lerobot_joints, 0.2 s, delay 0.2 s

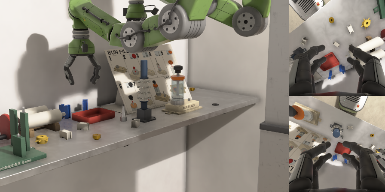R joints -8 16 83 16 114 154 15, 578 -127 312, 0 0 -100, -31 95 0, 30, tips 18 -23 147, 18 23 147, -18 23 147, -18 -23 147. L joints -7 27 34 51 121 146 1, 617 135 194, 0 0 -100, 60 80 0, 60, tips 18 38 147, 18 -38 147, -18 -37 147, -18 37 147. Torso joints 839. Base. Camera -535 1252 466, 60 -77 -20, -79 -61 0
{"right_j1.pos": -8.2, "right_j2.pos": 16.5, "right_j3.pos": 83.1, "right_j4.pos": 15.7, "right_j5.pos": 114.4, "right_j6.pos": 154.2, "right_j7.pos": 14.7, "right_grip.pos": 24, "right_thumb_x.pos": 18.0, "right_thumb_y.pos": -22.9, "right_thumb_z.pos": 146.6, "right_index_x.pos": 18.4, "right_index_y.pos": 22.7, "right_index_z.pos": 146.7, "right_middle_x.pos": -18.4, "right_middle_y.pos": 23.0, "right_middle_z.pos": 146.6, "right_ring_x.pos": -18.4, "right_ring_y.pos": -23.0, "right_ring_z.pos": 146.7, "left_j1.pos": -6.6, "left_j2.pos": 27.0, "left_j3.pos": 34.0, "left_j4.pos": 51.2, "left_j5.pos": 121.2, "left_j6.pos": 146.4, "left_j7.pos": 1.2, "left_grip.pos": 48, "left_thumb_x.pos": 18.4, "left_thumb_y.pos": 38.2, "left_thumb_z.pos": 146.8, "left_index_x.pos": 18.4, "left_index_y.pos": -38.3, "left_index_z.pos": 146.6, "left_middle_x.pos": -18.4, "left_middle_y.pos": -37.4, "left_middle_z.pos": 146.6, "left_ring_x.pos": -18.4, "left_ring_y.pos": 37.5, "left_ring_z.pos": 146.6, "t1.pos": 839.3, "forward.pos": 0.0, "left.pos": 0.0, "turn_left.pos": 0.0}

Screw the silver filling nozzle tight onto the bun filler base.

{"right_j1.pos": -9.2, "right_j2.pos": 20.2, "right_j3.pos": 82.3, "right_j4.pos": 10.4, "right_j5.pos": 120.2, "right_j6.pos": 147.6, "right_j7.pos": -17.1, "right_grip.pos": 23, "right_thumb_x.pos": 17.9, "right_thumb_y.pos": -22.9, "right_thumb_z.pos": 146.6, "right_index_x.pos": 18.4, "right_index_y.pos": 22.6, "right_index_z.pos": 146.7, "right_middle_x.pos": -18.4, "right_middle_y.pos": 22.8, "right_middle_z.pos": 146.6, "right_ring_x.pos": -18.4, "right_ring_y.pos": -22.9, "right_ring_z.pos": 146.7, "left_j1.pos": -6.6, "left_j2.pos": 26.9, "left_j3.pos": 34.8, "left_j4.pos": 50.8, "left_j5.pos": 120.6, "left_j6.pos": 147.2, "left_j7.pos": 0.5, "left_grip.pos": 48, "left_thumb_x.pos": 18.4, "left_thumb_y.pos": 38.6, "left_thumb_z.pos": 146.7, "left_index_x.pos": 18.4, "left_index_y.pos": -38.4, "left_index_z.pos": 146.5, "left_middle_x.pos": -18.4, "left_middle_y.pos": -37.3, "left_middle_z.pos": 146.5, "left_ring_x.pos": -18.4, "left_ring_y.pos": 37.3, "left_ring_z.pos": 146.5, "t1.pos": 835.1, "forward.pos": -0.1, "left.pos": 0.2, "turn_left.pos": 0.0}
